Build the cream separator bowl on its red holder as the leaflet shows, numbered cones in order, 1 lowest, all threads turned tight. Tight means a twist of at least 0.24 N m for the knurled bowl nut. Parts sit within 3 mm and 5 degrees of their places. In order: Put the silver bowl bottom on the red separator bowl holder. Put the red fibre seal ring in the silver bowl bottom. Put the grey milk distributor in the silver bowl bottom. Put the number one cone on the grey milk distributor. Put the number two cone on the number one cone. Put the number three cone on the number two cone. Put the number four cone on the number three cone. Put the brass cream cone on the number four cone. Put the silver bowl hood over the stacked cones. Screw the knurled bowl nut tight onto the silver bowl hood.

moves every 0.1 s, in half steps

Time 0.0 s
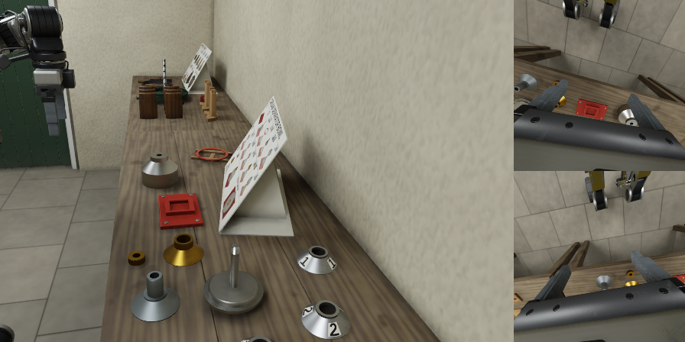C524 R396580386500600500470500595110e403537315 L393575462500600500469500595110e348533517

hold
B503500504
B512500515
B523501530
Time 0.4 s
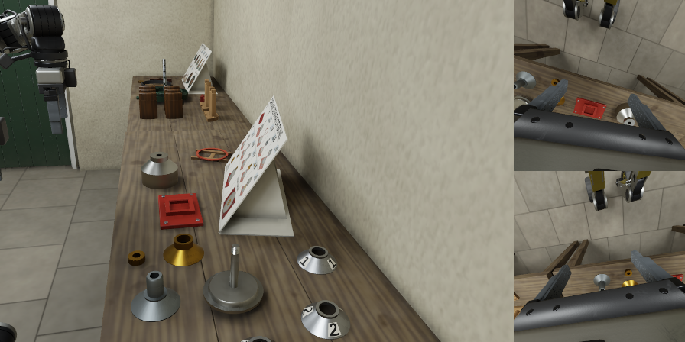C524 R399580389500600500467500594110e406537317 L394575465500600500466500594110e348533518

B534501545
R502500504 L502502504 B542502556
B549503565
R501500503 L499500502 B553503570
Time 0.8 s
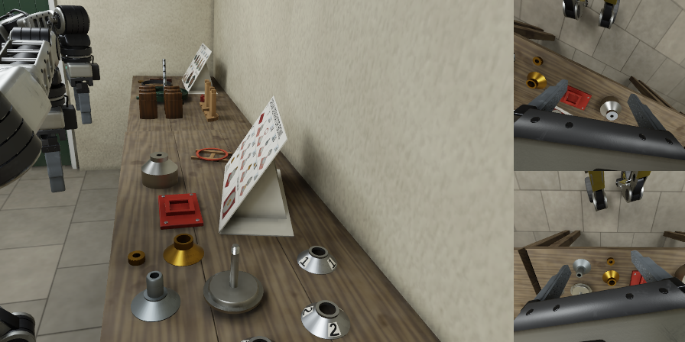C524 R418580413500600500451500587110e435537340 L400575486500600500450500587110e345533529

B554503571
L499500502 B551504568
B547503563
B541502555
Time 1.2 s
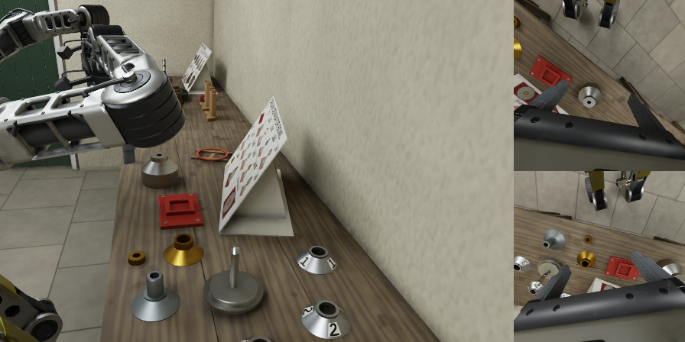C524 R434580443500600500434500575110e466537376 L401575511500600500434500575110e338534542

B532502543
R499500497 B521501529
L499498497 B510500514
R499500494 L502498494 B503500499
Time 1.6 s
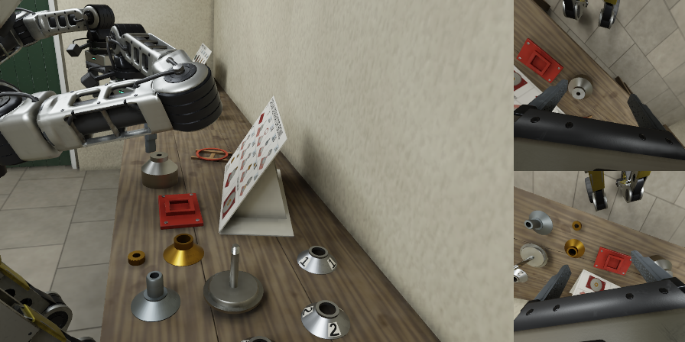C524 R438580455500600500429500570110e477537395 L400575521500600500428500570110e334534548

R500500496 B503500486
B506500474
B510500463
B513499453
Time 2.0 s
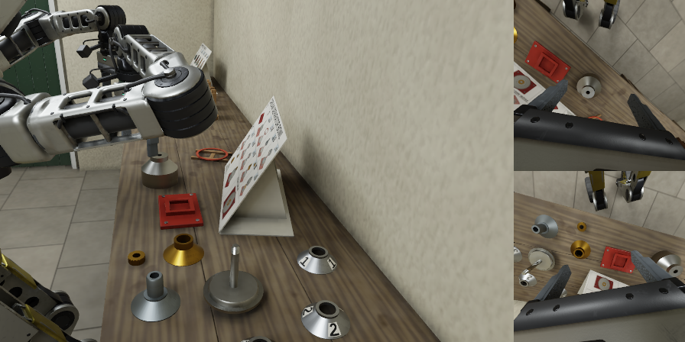C524 R442580449500600500435500576110e476537388 L410575518500600500435500576110e345533550

R501500498 L503500499 B516499444
B518499436
B520499430
B521499426
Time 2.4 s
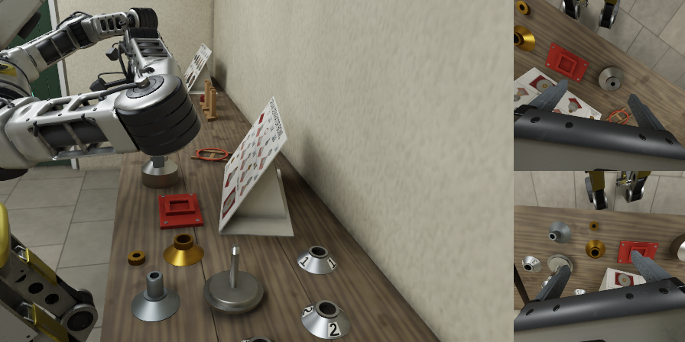C524 R451580436500600500452500588110e472537370 L434575510500600500451500587110e374533555

B521498423
B520498423
R499500497 B520498425
B519499429
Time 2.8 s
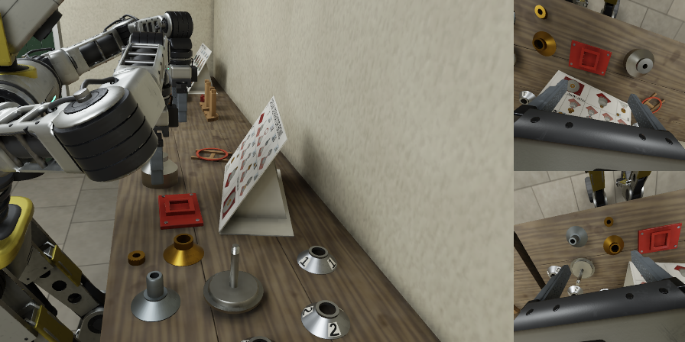C524 R457580420500600500473500596110e462538351 L457575496500600500473500596110e410533553

B518499434
B516499441
B514499450
B511500461
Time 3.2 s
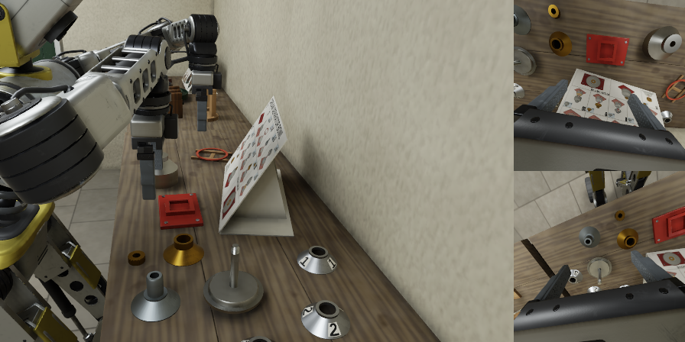C524 R459580407500600500490500599110e451538337 L472575482500600500490500599110e437533546

R501500503 L499500502 B507500472
B504500483
L498500503
L499500502
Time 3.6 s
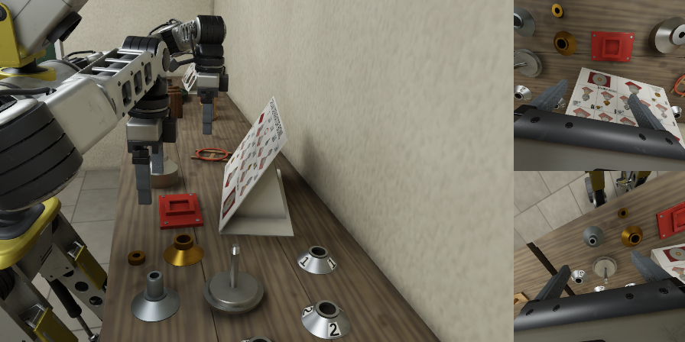C524 R459580404500600500494500600110e448538334 L475575479500600500494500600110e445534543

hold
hold
hold
R500502500 L500502500
R500512500e500512500 L500512500e500512500
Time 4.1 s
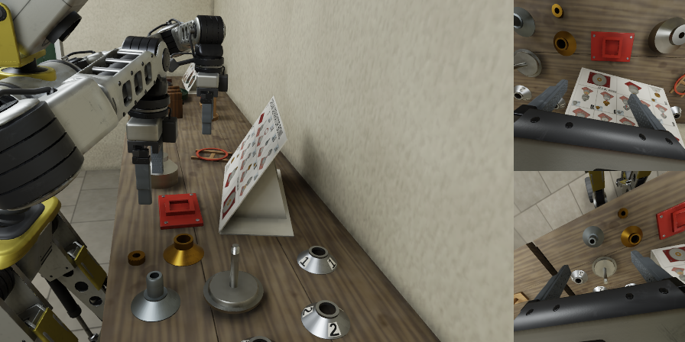C524 R459581404500600500494500600110e448538334 L475576479500600500494500600110e445534543

R500530500e500530500 L500530500e500530500
R500544500e500542500 L500544500e500542500
R500550500e500546500 L500550500e499546502
R500550500e500548500 L500550500e500546500
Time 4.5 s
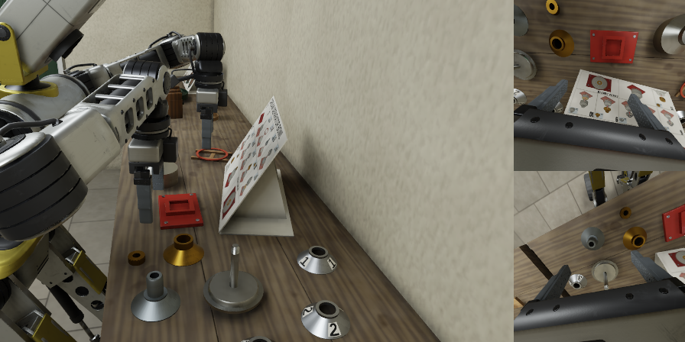C524 R459591404500600500494500600110e448546334 L475586479500600500494500600110e445542543

R500544500e500544500 L502544501e500546500
R500530500e499538502 L502530501e500538500
R500514500 L500514500
hold
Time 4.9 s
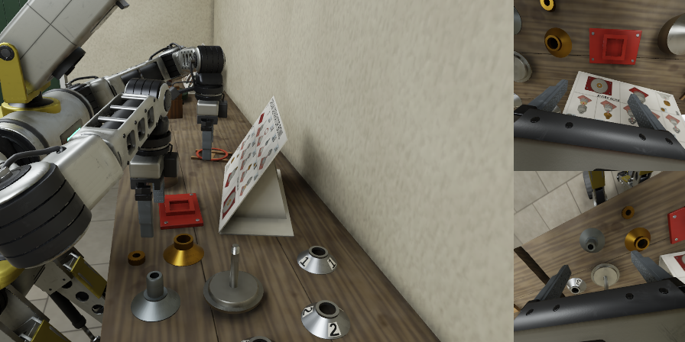C524 R459596404500600500494500600110e448554334 L475591479500600500494500600110e445549543

hold
hold
hold
R524502499 L493508522500504496500
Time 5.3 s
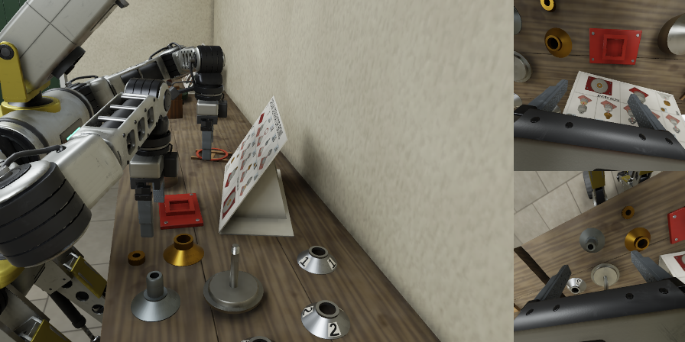C524 R460596404500600500494500600110e448553334 L475591479500600500494500600110e445549543

R552504497500500500485 L487516546501508491500
R578508500 L483526570500510486500
R595512499500500500460 L480536587499514483480
R605516499498500499460e526508526 L476544594500516481500
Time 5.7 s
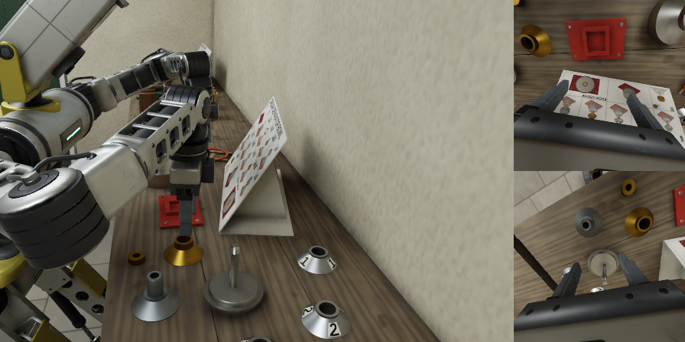C524 R478598404499600500494500600057e452556337 L471598495512599499503500600092e434555556

R604518500498500499475e527504532 L472548591499516480460
R593522500 L471552586499516480466
R575524501 L468556584499516480460
R547520501 L467560581497516479500
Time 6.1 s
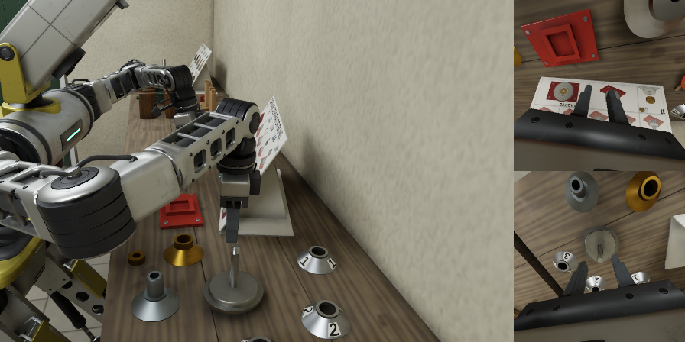C524 R496603404499600500494500600044e457558344 L465610514527596495516500599026e407567570

R519514500 L467562577497516479500
R504506500 L470560566497514482500
L475556553496512483500
L486544534499510487500
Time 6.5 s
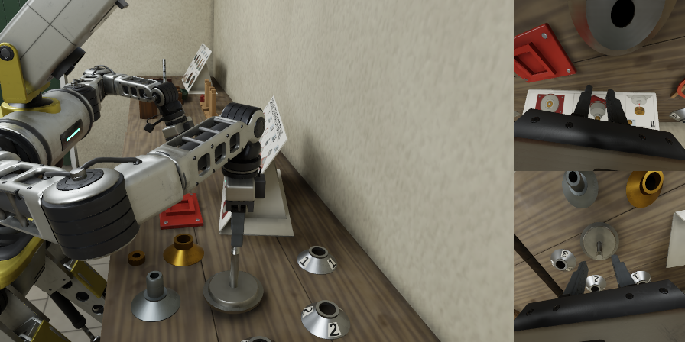C524 R497604404500600500494500600044e458559344 L459622527539591489526500597026e377573570

R500500500 L492528516500506493500e462510490
L497512505499502497500
hold
hold
hold
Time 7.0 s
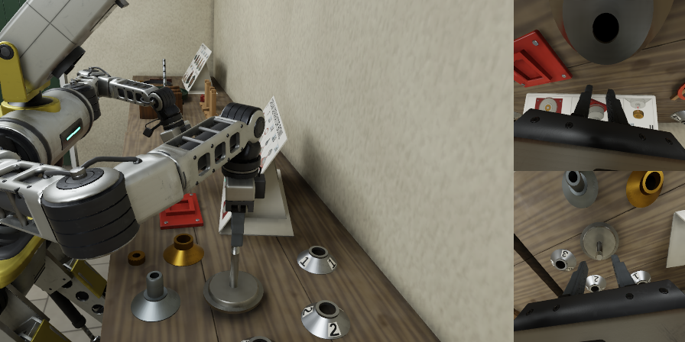C524 R497604404500600500494500600044e458558344 L458625528541590488528500596026e372575569

R500522500
R500546500
R500562500
R500562500
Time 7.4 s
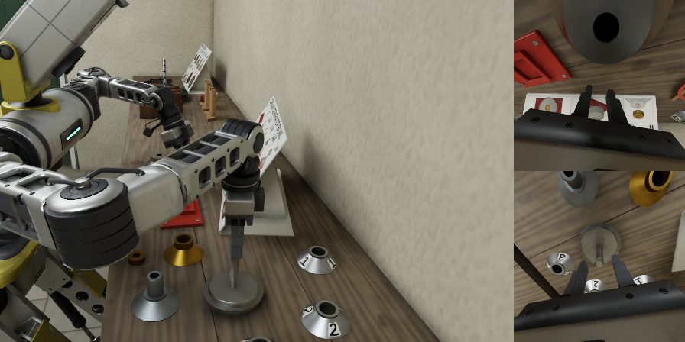C524 R497612404500600500494500600044e458562344 L458625528541590488528500596026e372575569

R500552500
R500536500
R500518500
hold
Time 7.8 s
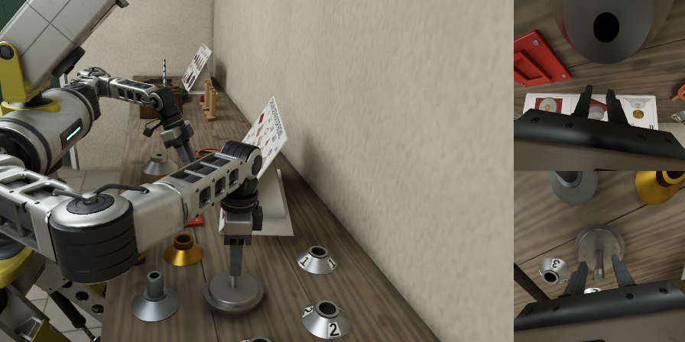C524 R497621404500600500494500600044e459566343 L458625528541590488528500596026e372575569

hold
R500500500500500500460
R500500500500500500460
R500500500500500500473
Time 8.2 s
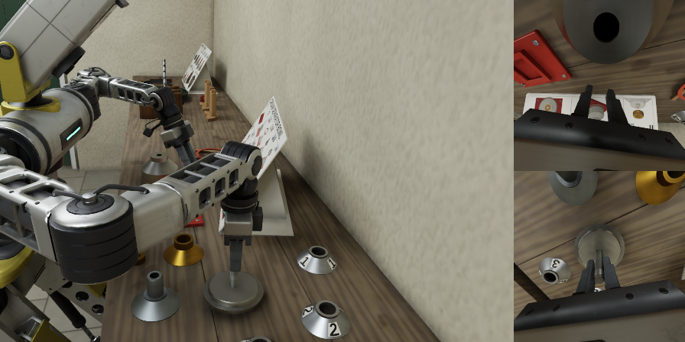C524 R497621404500600500494500600016e459566343 L458625528541590488528500596026e372575569

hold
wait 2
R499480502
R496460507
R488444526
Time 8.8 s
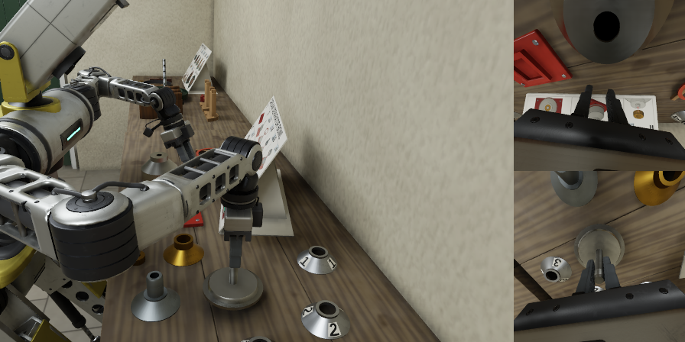C524 R497617404500600500494500600016e459565344 L458625528541591488528500596026e372575569

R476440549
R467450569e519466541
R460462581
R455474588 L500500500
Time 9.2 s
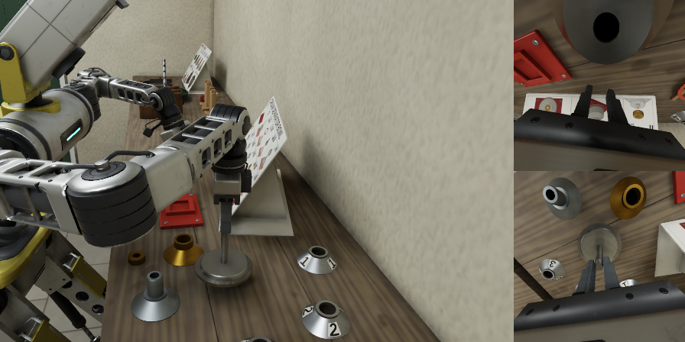C524 R490607418500600500494500600002e463558352 L458625528541590488528500596026e372575569

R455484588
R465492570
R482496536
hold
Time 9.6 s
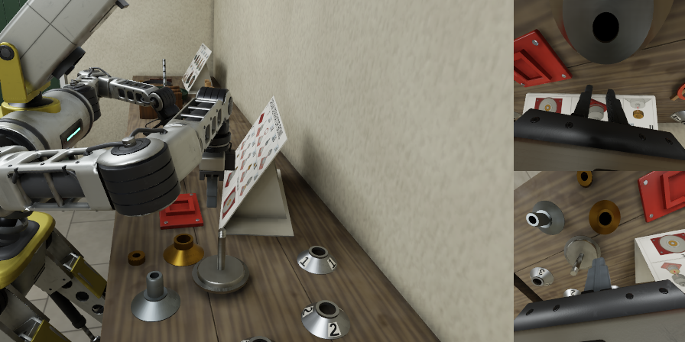C524 R483604433500600499494501600000e467556363 L458625529541590488528500596026e372575569

R501500498
R503498492500500500510
R514492471500500500508
R525488447500498500540
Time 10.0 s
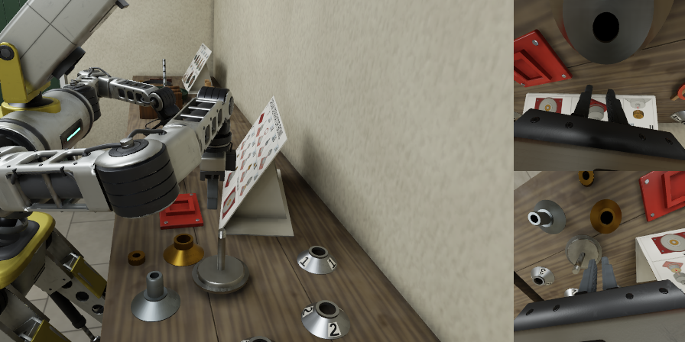C524 R484603430500600499494501600006e466556361 L458625529541590488528500596026e372575569

R530492434500498500538
R528500437
R518508461
R505510484
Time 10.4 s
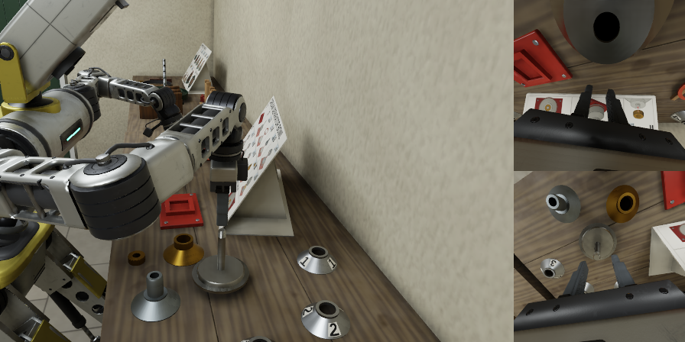C524 R490603418500600500493500600044e462557352 L458625528541590488528500596026e372575569

R499508497
hold
hold
R501522498
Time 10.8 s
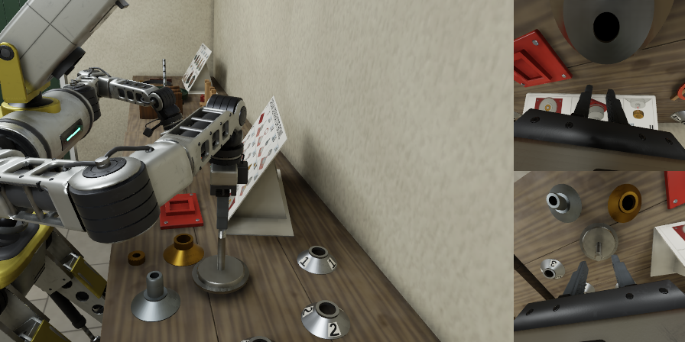C524 R489604417500600500493500600044e462558352 L458625528541590488528500596026e372575569

R501544498
R501560498
R501564498
R501554498
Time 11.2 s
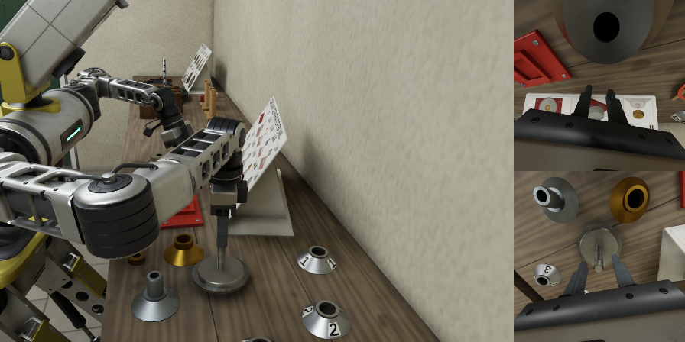C524 R490616417500600499493501600044e463564351 L458625528541590488528500596026e372575569

R500536500
R500518500
hold
hold
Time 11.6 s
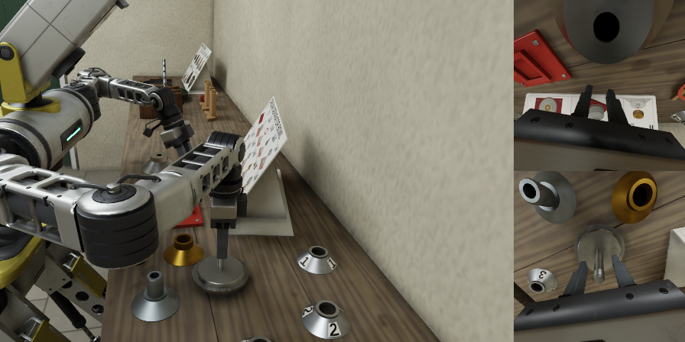C524 R490621417500600499493501600044e463566350 L458625528541590488528500596026e372575569

R500498500500500500460
R500498500500500500460
R500500500500500500460
R500500500500500500485
